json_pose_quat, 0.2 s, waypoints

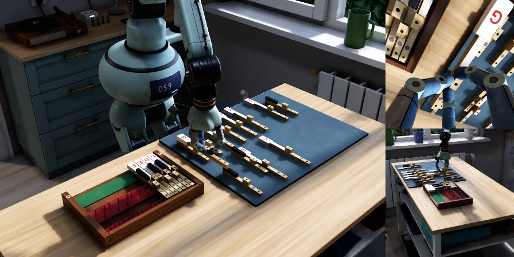R 524 -214 106, -5 6 -100, -1 100 6, 10, tips 0 -2 144, 16 6 146, -17 8 146. Base. Camera 1322 -957 837, -64 56 -52, 66 75 -1
{"arm": {"position": [0.524, -0.214, 0.106], "rotation": [0.027, 0.007, -0.999, -0.031], "gripper": 0.010, "thumb": [0.000, -0.002, 0.144], "index": [0.016, 0.006, 0.146], "middle": [-0.017, 0.008, 0.146]}, "base": [0.000, 0.000, 0.000]}

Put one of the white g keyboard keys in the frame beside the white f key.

{"arm": {"position": [0.513, -0.266, 0.105], "rotation": [0.030, 0.006, -0.999, -0.033], "gripper": 0.000, "index": [0.007, 0.005, 0.143], "middle": [-0.010, 0.006, 0.143]}}
